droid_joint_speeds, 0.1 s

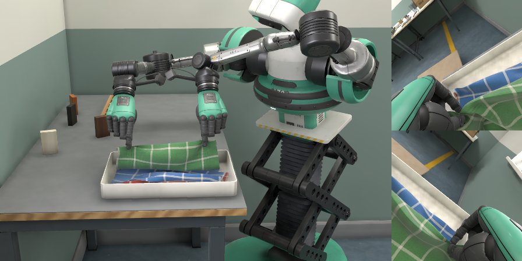R joints 89 51 -68 89 87 -59 -11, 642 -174 893, 8 5 -100, 70 70 9, 0, tips 16 39 124, 17 54 124, 7 45 62, -10 43 56, -22 42 51. L joints 133 4 -113 96 93 -94 135, 495 -19 901, 0 -2 -100, -63 -78 2, 0, tips 14 -39 124, 17 -53 125, 7 -45 63, -10 -43 56, -22 -42 51. Torso joints 157. Base. Camera 1413 765 1352, -70 -63 -33, -67 75 0

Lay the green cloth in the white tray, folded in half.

[-0.07, -0.46, -0.08, -0.49, -0.16, 0.17, -0.08, 1.00, 0.000, 0.000, 0.000, 0.000, 0.000, 0.000, 0.000, 0.000, 0.000, 0.000, 0.000, 0.000, 0.000, 0.000, 0.000, -0.19, 0.18, -0.23, -0.06, -0.28, 0.23, -0.14, 1.00, 0.000, 0.000, 0.000, 0.000, 0.000, 0.000, 0.000, 0.000, 0.000, 0.000, 0.000, 0.000, 0.000, 0.000, 0.000, 0.000, 0.000, 0.000, 0.00]
